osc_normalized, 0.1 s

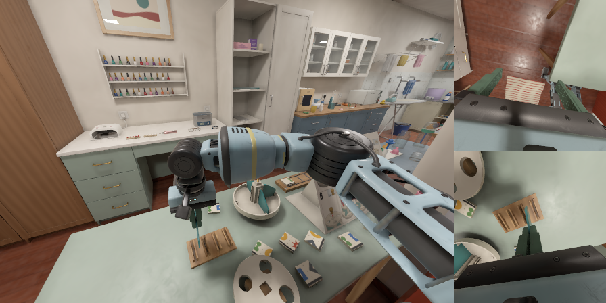R 521 -64 111, 1 -1 -100, 12 99 0, 3. L 344 429 169, 1 0 -100, 0 -100 0, 110. Base. Camera 214 -34 478, 83 -33 -44, -37 -93 0

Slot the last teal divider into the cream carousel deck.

[0.040, -0.098, 0.036, 0.000, -0.001, -0.183, 1.00, 0.000, 0.000, 0.000, 0.000, 0.000, 0.000, -1.00, 0.000, 0.000, 0.000]
